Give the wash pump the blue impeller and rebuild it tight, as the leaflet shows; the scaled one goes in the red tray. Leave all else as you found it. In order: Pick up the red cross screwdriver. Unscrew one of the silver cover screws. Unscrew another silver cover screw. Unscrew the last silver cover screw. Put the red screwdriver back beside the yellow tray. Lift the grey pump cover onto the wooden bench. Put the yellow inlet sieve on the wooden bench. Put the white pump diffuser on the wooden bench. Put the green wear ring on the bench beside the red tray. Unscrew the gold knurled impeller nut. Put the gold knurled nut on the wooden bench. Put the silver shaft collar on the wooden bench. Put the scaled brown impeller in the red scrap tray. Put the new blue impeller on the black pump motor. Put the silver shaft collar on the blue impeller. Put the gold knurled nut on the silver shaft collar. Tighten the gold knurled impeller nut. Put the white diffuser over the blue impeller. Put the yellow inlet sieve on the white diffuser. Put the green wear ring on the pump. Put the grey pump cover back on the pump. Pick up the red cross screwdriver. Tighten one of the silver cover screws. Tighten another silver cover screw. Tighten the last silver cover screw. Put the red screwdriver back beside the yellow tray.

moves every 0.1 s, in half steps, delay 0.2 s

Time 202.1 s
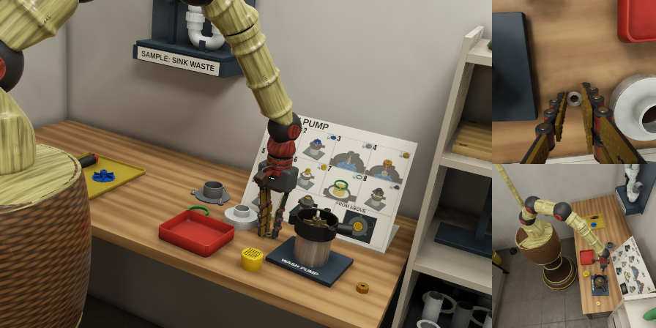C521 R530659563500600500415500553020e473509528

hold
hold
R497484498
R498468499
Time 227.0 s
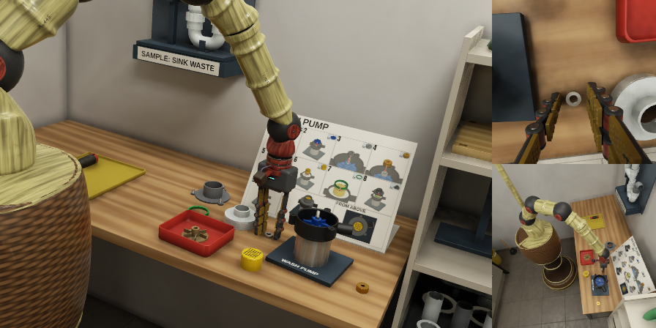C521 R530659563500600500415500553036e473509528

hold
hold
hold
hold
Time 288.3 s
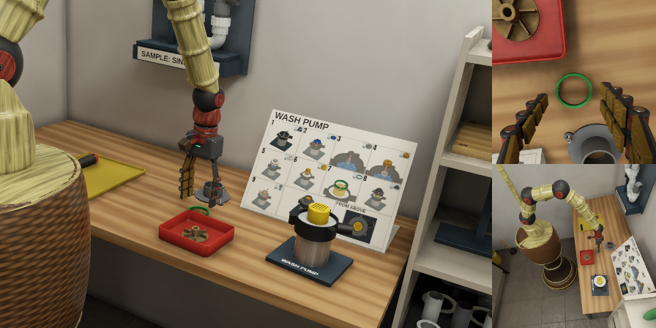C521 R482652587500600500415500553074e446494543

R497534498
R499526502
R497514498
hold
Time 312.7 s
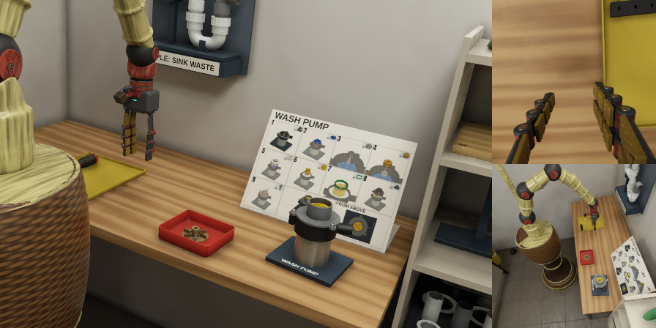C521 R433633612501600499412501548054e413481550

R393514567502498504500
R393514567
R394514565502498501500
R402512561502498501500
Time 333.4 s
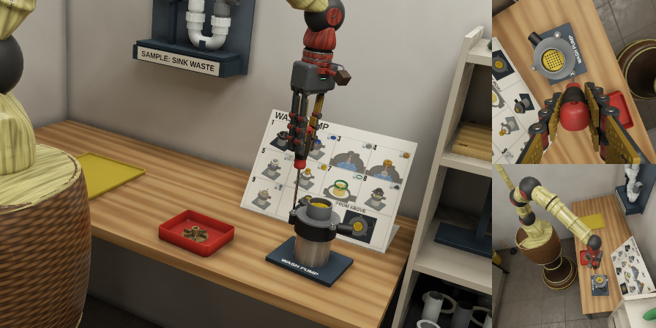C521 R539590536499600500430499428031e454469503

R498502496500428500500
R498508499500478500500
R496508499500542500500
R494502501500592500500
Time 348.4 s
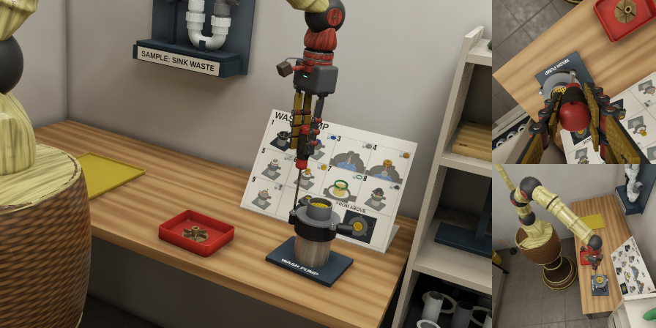C521 R540590537500600500441500581030e455469503

R495496497500378500500
R496496495501378498500
R496494495501380498500
R496494495500380500500
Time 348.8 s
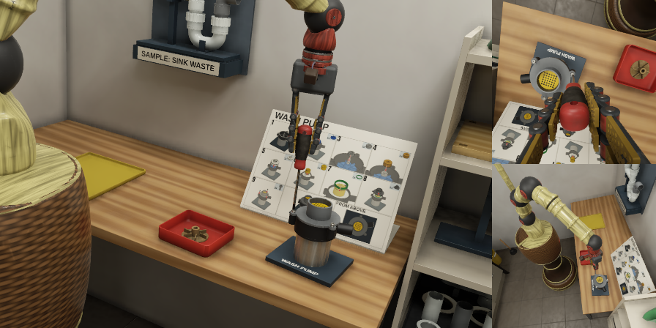C521 R539590537499600500400500507031e454469503

R498494496500380500500
R498496496500380500500
R499496497500378500500
R499496497500386500500
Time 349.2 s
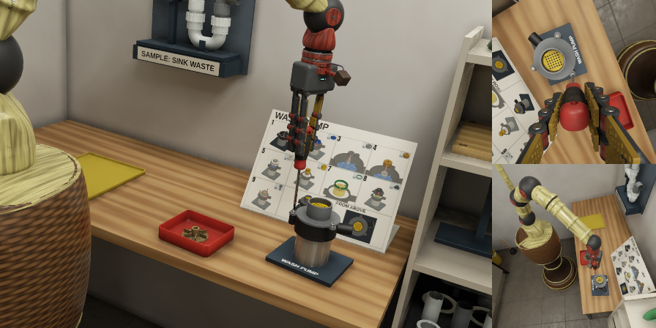C521 R539590536500600500430500428031e454469503

R499502497502428501500
R497508498502480501500
R496508499501544498500
R496502499499592497500
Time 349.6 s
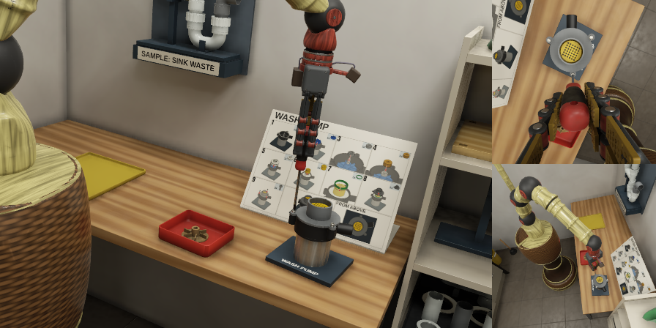C521 R540590536500600500497500400030e455469503

R494502501498616499500
R496502502500622500500
R496502502500622500500
R497502501500622500500
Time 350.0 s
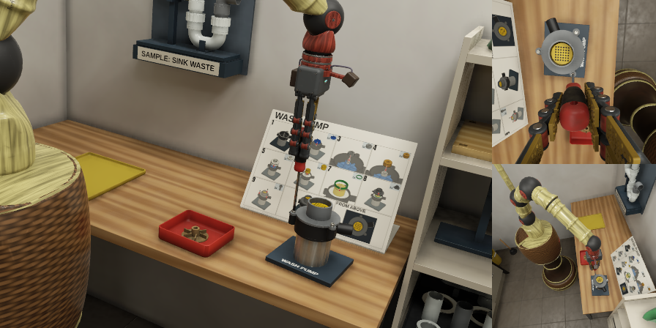C521 R539591536500600500448500415031e455469503

R497502501500622500500
R497502501500624500500
R497502501498624499500
R499502502498622499500
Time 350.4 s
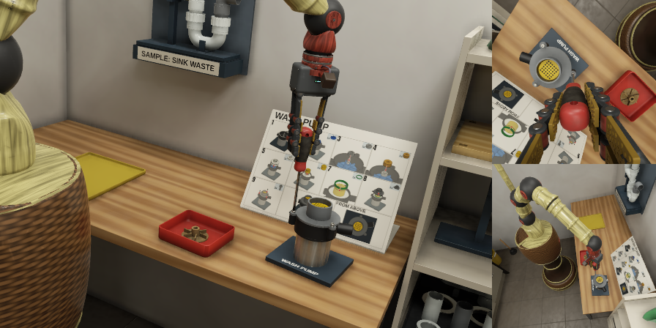C521 R539591537499600500401500484030e455469503

R500502500498622499500
R499502497501624498500
R499502497501624498500
R499502497499622497500
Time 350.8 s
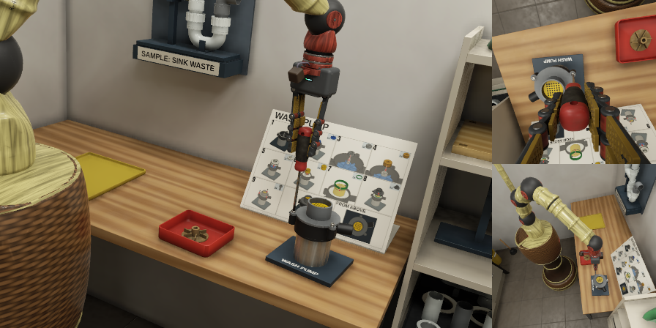C521 R540591537499600499424500565030e456470504

R499502497498622499500
R499502497499622497500
R499502494499624497500
R497502493499624497500
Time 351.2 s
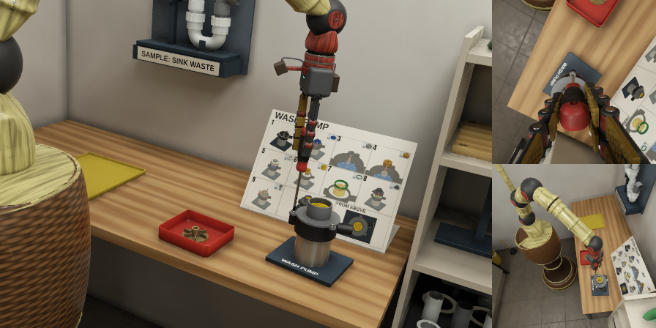C521 R541591537499600500501500600030e456470504

R497502493499622497500
R496502495498622499500
R496502495498622499500
R496502495498616499500
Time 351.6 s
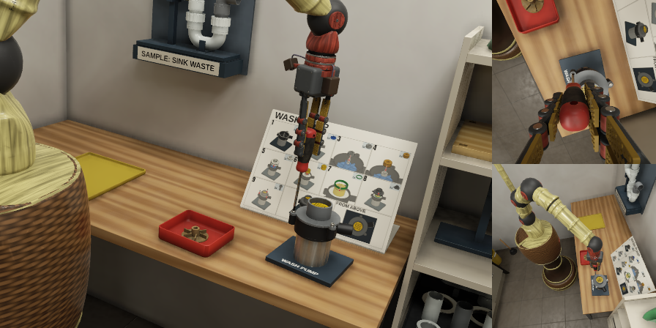C521 R541591536499600500577500563030e456470503

R495502497499576497500
hold
hold
hold
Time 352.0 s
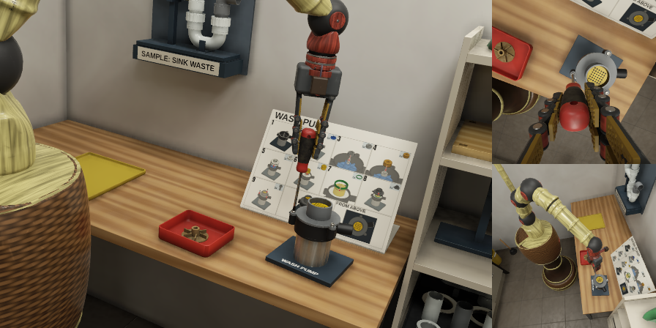C521 R541591536499600500600501494030e456470503

R497494498
R497488498501494498500
R498486499501454498500
R497488501500408500500
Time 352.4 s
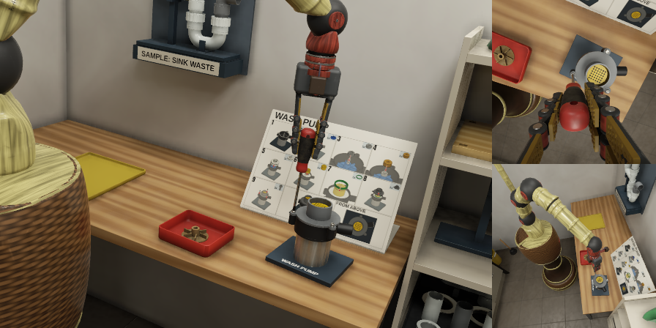C521 R541591536499600500600501493030e456470503

R496494502500384500500
R497498505500380500500
R496498502500380500500
R494496501500380500500
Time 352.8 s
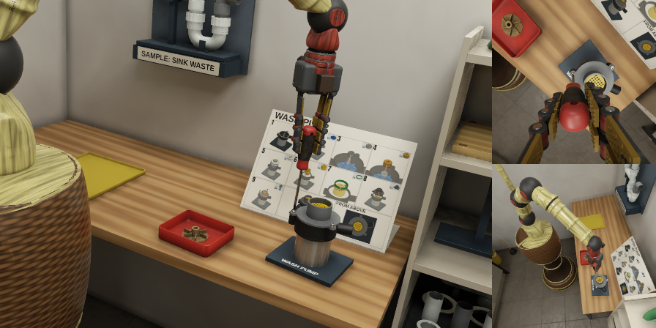C521 R541590536500600500589500545030e455469503

R494494501500380500500
R494494501500380500500
R494496501500378500500
R496496499502378501500
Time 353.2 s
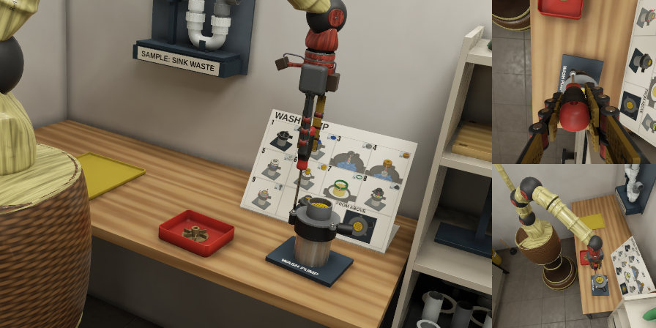C521 R541590537500600500524500597030e455469503

R494496498502380501500
R494496498500380500500
R492496497500380500500
R494496498500380500500
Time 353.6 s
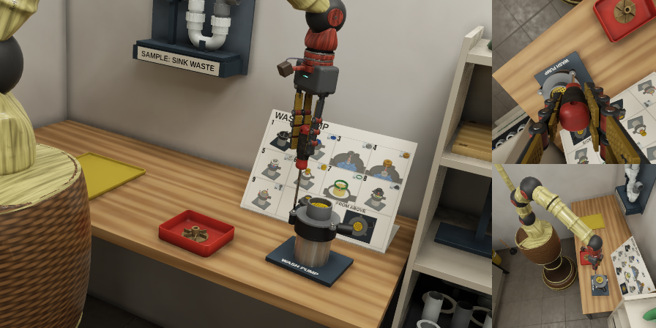C521 R540590537500600500441500581030e455469503

R495496497501380498500
R496496495501378498500
R496496495500378500500
R496494495500380500500
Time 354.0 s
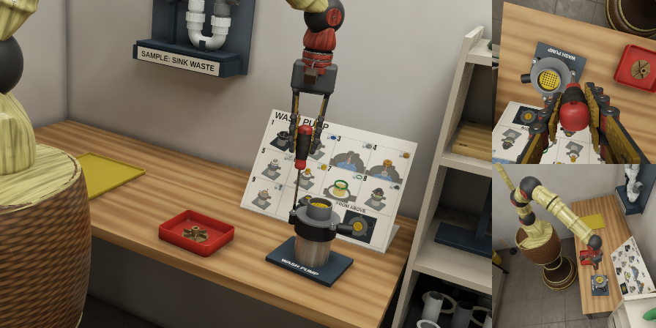C521 R539590537500600500400500507030e454469503

R498496496500380500500
R498496496500380500500
R498496496500378500500
R498496496502386501500
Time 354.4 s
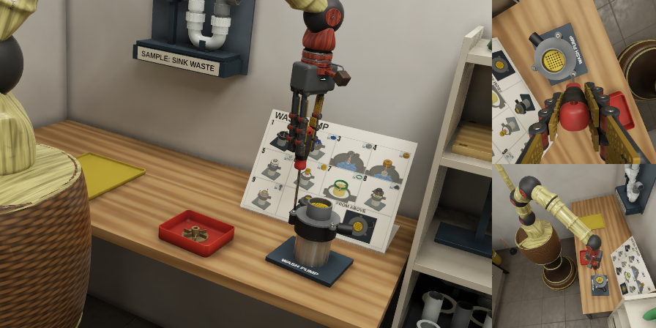C521 R539590536500600500430500428030e454468503

R498502496500428500500
R497510498500472500500
hold
hold
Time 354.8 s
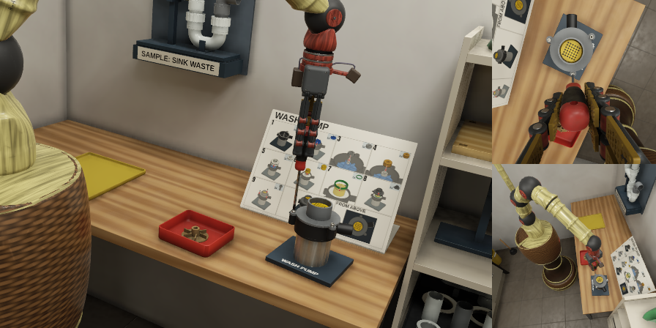C521 R540590536500600500497500400030e455469503

R496502499500546500500
R496502499500592500500
R496502499500614500500
R496502502498616499500
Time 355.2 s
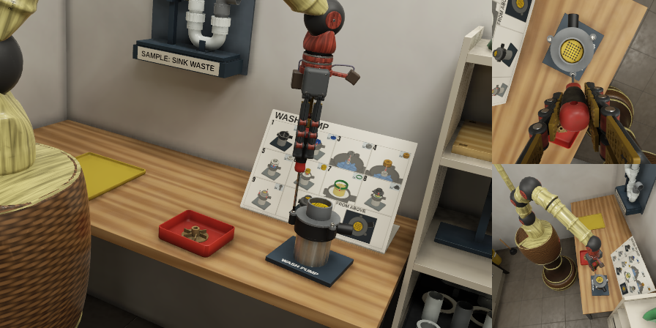C521 R540591536500600500488500401030e455469503

R496502502498618499500
R496502502498614499500
R497502501501602498500
R498502499501588498500
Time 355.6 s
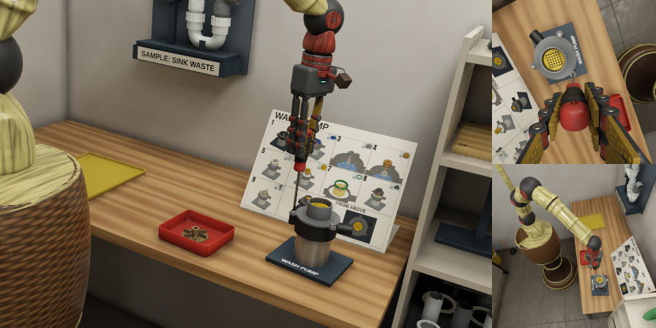C521 R539591536500600500420500441030e455469503

R498502499500580500500
R498502499500578500500
R497502501498578499500
R497502501499578497500
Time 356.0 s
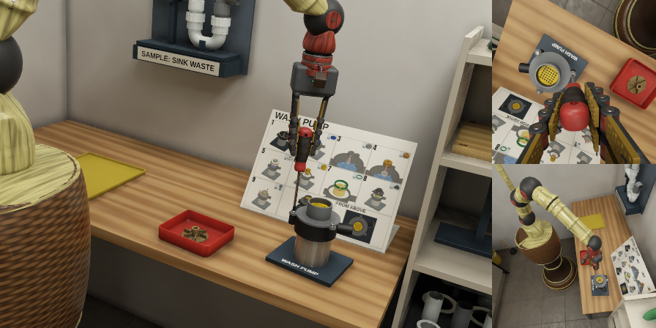C521 R540591537500600500400500502030e455469503

R498502499499578497500
R499502497501574498500
R498496499500500500500
hold
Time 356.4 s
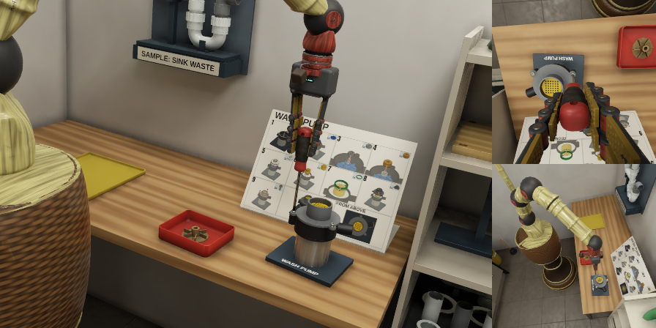C521 R540591537500600500415500553030e455469504

R496496499
hold
hold
R497496498501506498500
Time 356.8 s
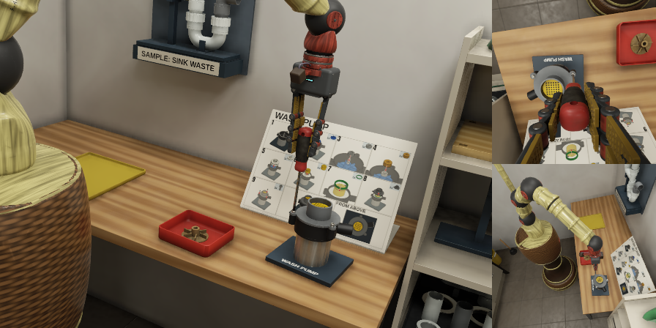C521 R540591537499600500415500553030e455469504

R498498499501528498500
R498500499501552498500
R498500499500564500500
R498502499501568498500
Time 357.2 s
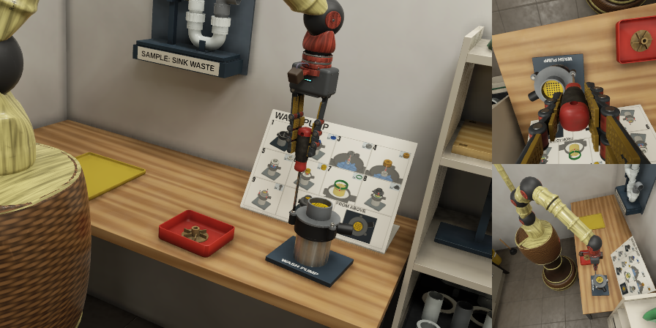C521 R540591537500600500420500559030e455469503

R499502497501570498500
R499502497501566498500
R498502499500544500500
hold
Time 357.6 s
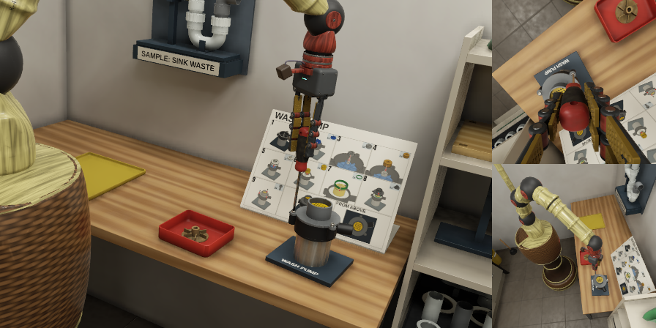C521 R540591537500600500454500589030e455469503

hold
R497500498501506498500
hold
hold
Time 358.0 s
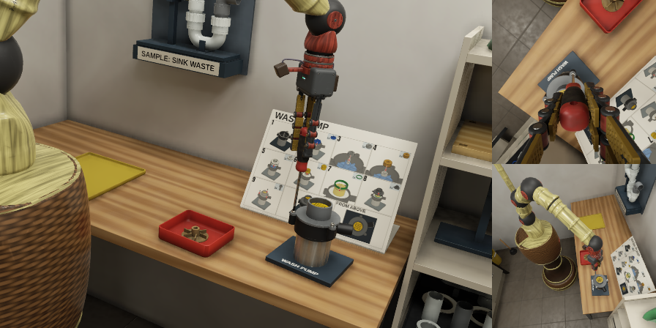C521 R540591537500600500470500596030e456470504

R497502498500494500500
R497498501500488500500
R497488501
R497476501499488497500
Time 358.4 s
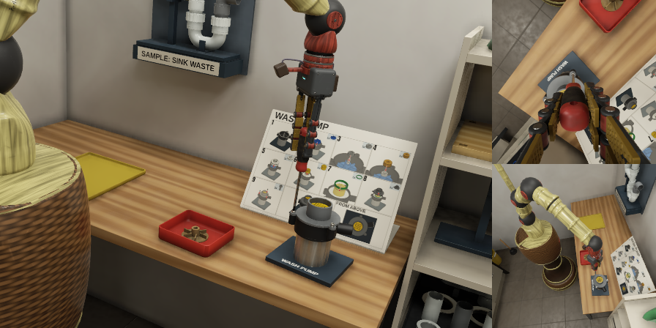C521 R540591537500600500470500595030e456470503

R495468504501454498500
R492468512500414500500
R497474522500394500500
R506474533500390500500
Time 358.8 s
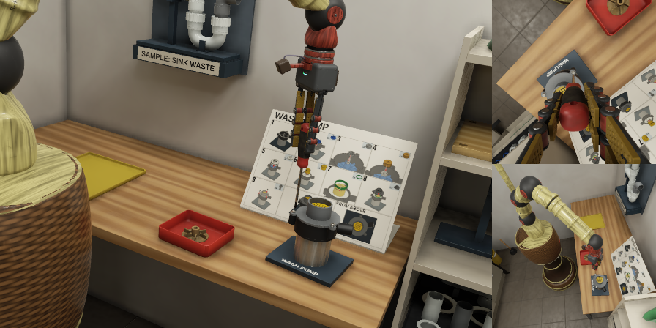C521 R540588538501600500455500589030e454468503

R517476539500390500500
R526476540500390500500
R536478532502390501500
R543482525502388501500
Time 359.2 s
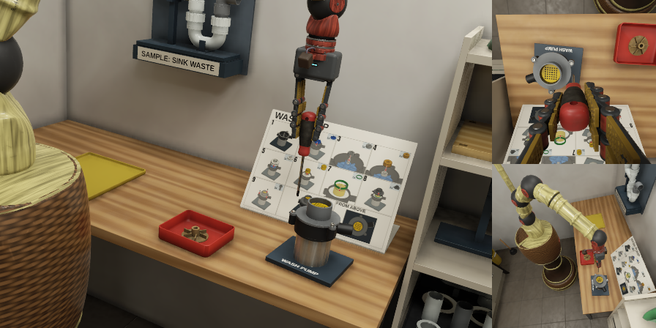C521 R542583544500600500405500532030e455469506

R550490512503388499500
R549494502501390498500
R545496492501390498500
R538494487501388498500
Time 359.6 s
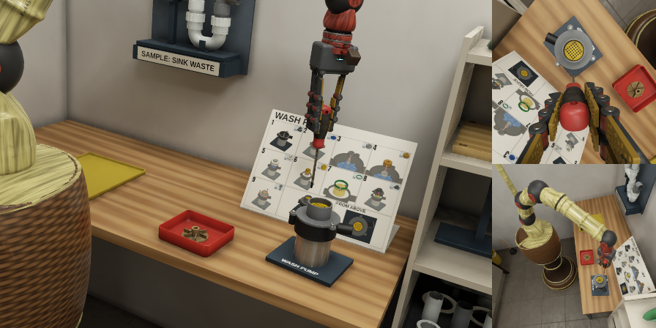C521 R551581550499600500411499454030e462474509

R526496487501388498500
R517496490501396498500
R507500493501434498500
R499506497
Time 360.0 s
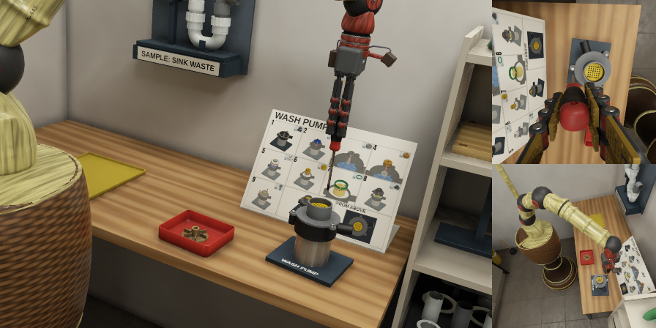C521 R560581548499600500471500404030e467479509

R495506497500496500500
hold
hold
hold
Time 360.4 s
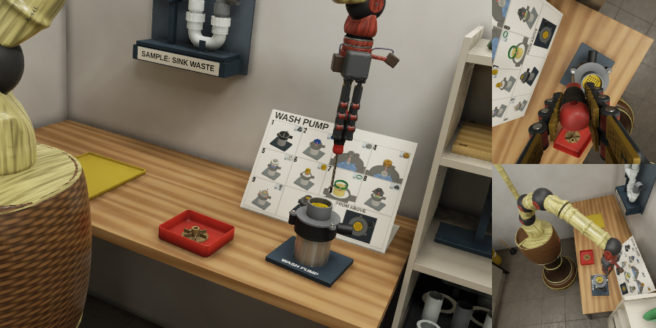C521 R561582547500600500500500400030e468480509

R496514499
R497530501
R496536499
R498524499
R497514498
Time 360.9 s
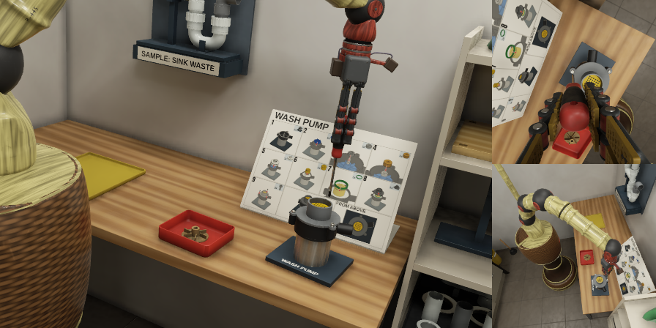C521 R561586547499600500500500400030e469482510

R497510498501508498500
R496504499501548498500
R494500501500592500500
R496500502500616500500
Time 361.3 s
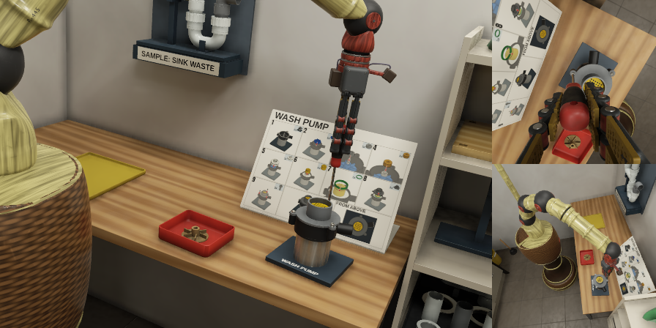C521 R561590547500600500498500400031e470483510

R496500502499622502500
R498500503500622500500
R496500502500622500500
R497500501500622500500
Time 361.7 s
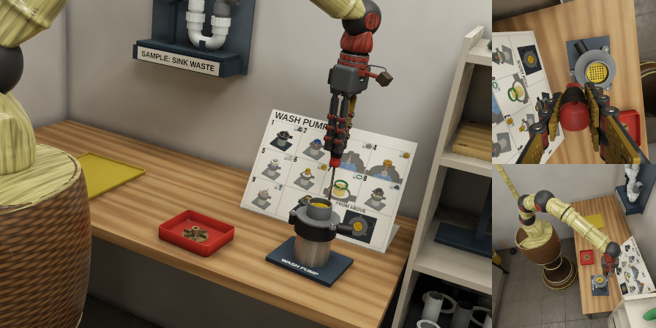C521 R561590548500600500431500427030e470483510

R499500502500622500500
R500500500500622500500
R500500500498622499500
R498500499499622497500
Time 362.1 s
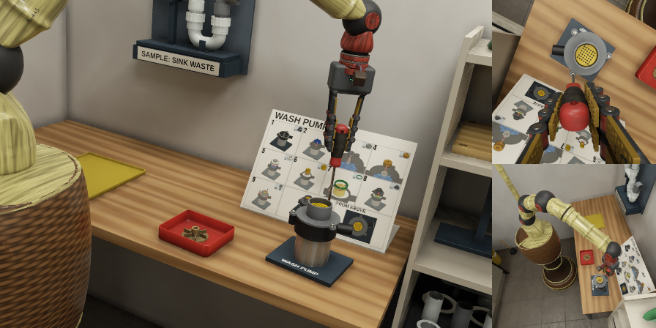C521 R561590548500600500400500505030e470484511

R499500497499622497500
R499500497500622500500
R501500496500620500500
R499500497498620499500
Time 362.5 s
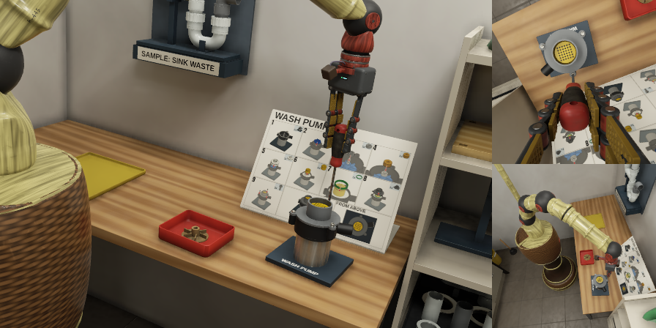C521 R562590549500600500440500580030e471484511

R498500496498622499500
R498500496498622499500
R497500493498622499500
R497500493498622499500
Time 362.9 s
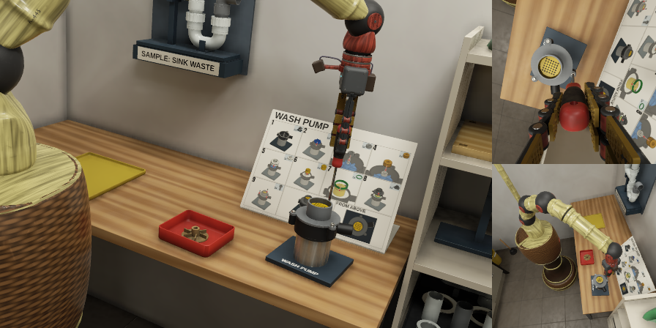C521 R562590548500600500522500598030e471484511

R496500495498622499500
R496500495498622499500
R495500494498614499500
R495500497498572499500
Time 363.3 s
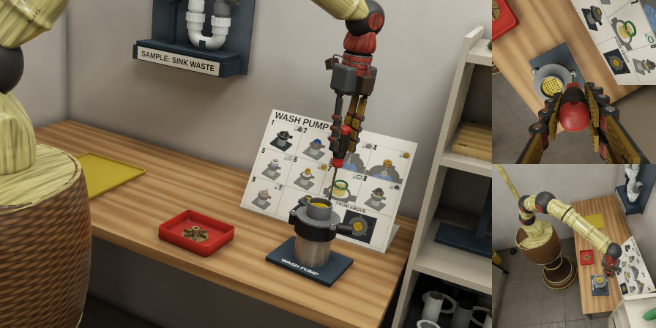C521 R563590548500600500589500546030e471484510

R495500497498528499500
hold
hold
R497492498500500500500
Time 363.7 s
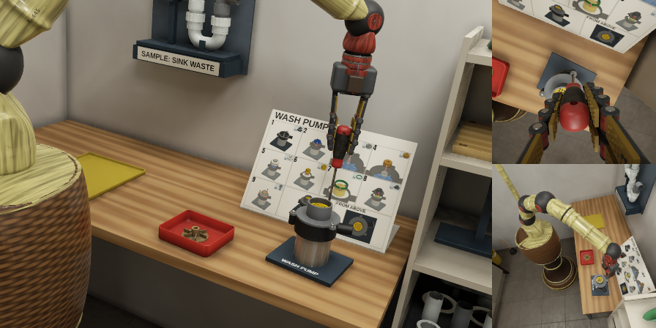C521 R562591547500600500600500494030e471484510

R497486498500492500500
R497486501500452500500
R496490502500408500500
R498494503500384500500
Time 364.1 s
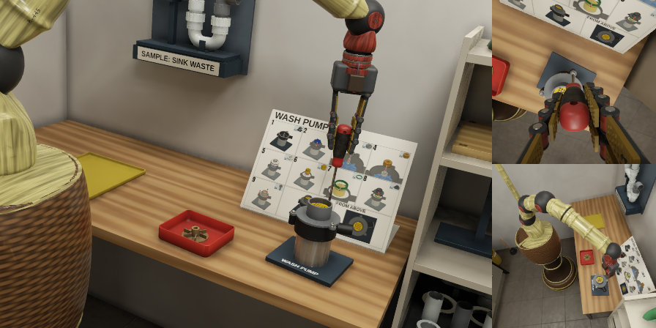C521 R562590547500600500600500499030e471483510

R499496502500380500500
R497496501500380500500
R497496501500380500500
R496494502500380500500
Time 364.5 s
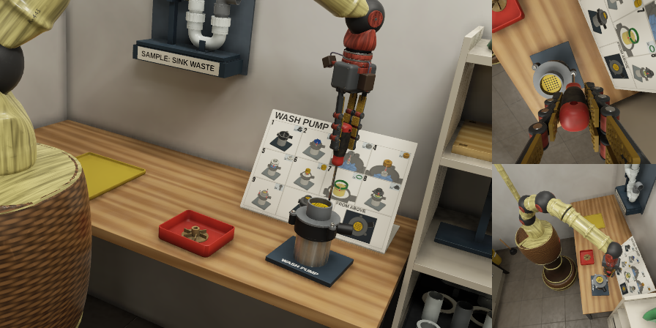C521 R563589548500600500569500572030e471484510

R494494501500380500500
R494494501500380500500
R493496500502380501500
R493496500502378501500
